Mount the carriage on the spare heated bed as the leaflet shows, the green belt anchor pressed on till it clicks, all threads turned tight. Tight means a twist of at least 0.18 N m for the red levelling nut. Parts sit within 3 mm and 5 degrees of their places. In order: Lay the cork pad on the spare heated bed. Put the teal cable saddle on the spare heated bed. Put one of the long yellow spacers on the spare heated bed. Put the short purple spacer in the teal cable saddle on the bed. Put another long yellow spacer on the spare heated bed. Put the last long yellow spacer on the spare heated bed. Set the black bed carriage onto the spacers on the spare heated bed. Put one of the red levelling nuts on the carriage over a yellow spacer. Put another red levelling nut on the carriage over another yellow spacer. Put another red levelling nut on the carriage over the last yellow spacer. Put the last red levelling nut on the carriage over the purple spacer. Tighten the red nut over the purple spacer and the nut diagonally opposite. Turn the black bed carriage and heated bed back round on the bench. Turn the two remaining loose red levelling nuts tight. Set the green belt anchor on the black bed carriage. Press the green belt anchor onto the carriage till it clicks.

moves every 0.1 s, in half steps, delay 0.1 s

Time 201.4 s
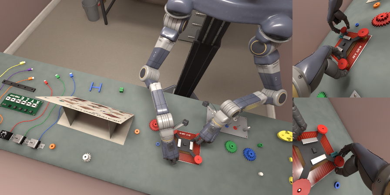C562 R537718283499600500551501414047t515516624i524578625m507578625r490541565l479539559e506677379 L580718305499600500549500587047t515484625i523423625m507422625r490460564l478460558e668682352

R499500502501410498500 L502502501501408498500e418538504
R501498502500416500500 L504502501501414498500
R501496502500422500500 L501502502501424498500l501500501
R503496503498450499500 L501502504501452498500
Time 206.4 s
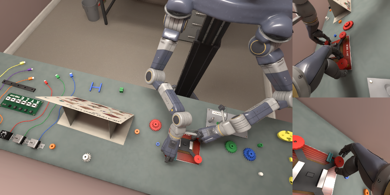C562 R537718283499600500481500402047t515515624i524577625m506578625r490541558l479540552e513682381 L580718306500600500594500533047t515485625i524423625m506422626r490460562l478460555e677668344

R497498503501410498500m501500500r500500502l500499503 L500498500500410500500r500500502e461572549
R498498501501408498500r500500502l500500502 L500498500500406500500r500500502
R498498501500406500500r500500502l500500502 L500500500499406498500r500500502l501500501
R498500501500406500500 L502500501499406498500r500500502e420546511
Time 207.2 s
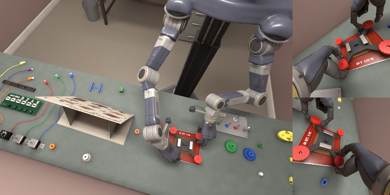C562 R536718283500600501589501454047t515516624i524577625m507578625r490540565l478539559e507667368 L580718305499600500496500600047t515485625i524423625m506422626r490460566l479461559e653688353

R501496502 L501500502
hold
hold
hold
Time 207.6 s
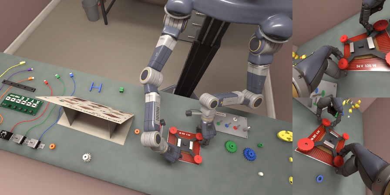C562 R537718283500600500595500470047t515516624i524577625m507578625r490540566l478539560e509662364 L580718305499600500479500598047t515485625i524423625m506422626r490460566l479461559e648688351

hold
R501500502 L502500501
hold
R501500504 L502500501
hold
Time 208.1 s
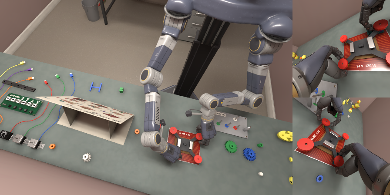C562 R537718283500600500595500469047t515516624i524577625m507578625r490540566l478539560e509662364 L580718305500600500479500598047t515485625i524423625m506422626r490460566l479461559e648688351

hold
R501498502500502500500t500503500i500498500m500497500 Lt500497500i500502500m500503500
R503498503t500505500i500495500m500495500 L499498502500502500500t500494500i500505500m500506500
R503498505500502500500t500505500i500495500m500495500
R501498504500504500500t500504500i500495500m500495500 L501498502500504500500t500495500i500505500m500506500
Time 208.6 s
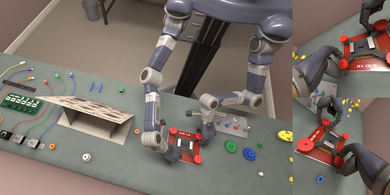C562 R537718283500600500595500468042t515518624i524575625m507575625r490540566l478539560e509663364 L580718305500600500480500598042t515482625i524425625m506425626r490460566l479461559e649688351

R499498502500504500500t500499500i500495500m500495500 Lt500500499i500504500m500501499
R499498502500504500500t501503499i500499499m500498499 L501498502500504500500t500499499i501500500m500502499
R499498504500512500500t501511498i499496499m499496498r500500498l501500498 L499498502500514500500t500492499i500502500m500504499r500499499
R497500503500528500500t502518496i499494498m499493497r500500497 L499498504500526500500t500485498i499505499m500507498r500500497l500500498
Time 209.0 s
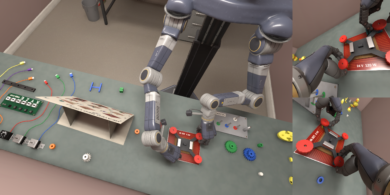C562 R537718283500600500594500465038t515519624i524572625m507572626r490540566l478539560e508665366 L580718305500600500484500599038t516481624i524428625m506428625r490460566l479461559e650688352

R499500504499556502500t502517497i499492499m500492498r500500497l501500497 L499498504500554500500t501481496i499508498m500509497l501500497e548494513
R499498504499582502500i499491499m500491498r500500497 L499498502500582500500i499508498r500500497
R501498502500592500500t501516497r500500497l501500497 L502498501499592502500i499509498m500510497r500500497l501499497e581470500
R503500503499592498500r500500497 L501498502499592502500r500500497
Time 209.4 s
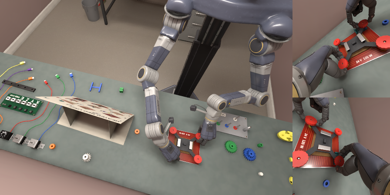C562 R537718283499600500573501432035t515522624i524572625m506572625r490540562l479539557e505672375 L580718305500600501522499597035t516479624i524428625m506428625r490460563l479461557e659687354

R501500502498592499500m500491497r500500497l500500498 L501498502500592500500t500483496r500500497l500500498
R501498502500592500500r500501497l500500498 L501500502500594500500r500499497l500500498e557424451
R501498502500592500500 L501500502500592500500
R501500502500590500500l500501498 L502500501500588500500r500499498l500499498
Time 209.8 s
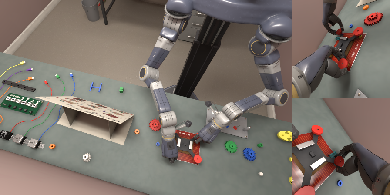C562 R537718283500600500512500401035t514521624i524571626m506572625r491540559l479539554e508681382 L580718305501600500580499559035t516478624i524428625m507428625r490460559l479461554e674674348

R500498500500590500500t503517496r499501499 L502498501500588500500
R500498500502590501500 L500498500501590502500
R500498500502592501500e549472443 L500498500501592502500r499499499l500499499
R499498502502596501500r500501499l500501499 L499498502500596500500
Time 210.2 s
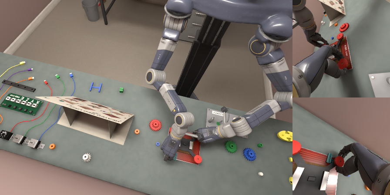C562 R537718283501600500440500420035t514521624i524571626m507571625r490541557l479540552e521679374 L580718305500600500599500488035t516478624i524428625m507428625r490459557l479460552e672662335

R499498502501594502500 L498498501500594500500
R501498502501560502500 L497498503500560500500r500498499l500499499
R501498504500522500500
L499496504500504500500
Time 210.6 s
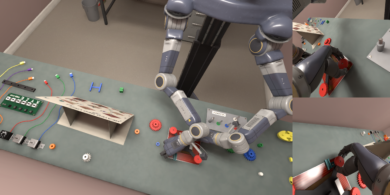C562 R537718283500600500408499461035t514521624i524571626m507571625r490542556l478541551e529674366 L580718305500600500580500440035t516479624i524429625m507429625r490458556l478458551e663659328

R501498504
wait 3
L497496503
hold
hold
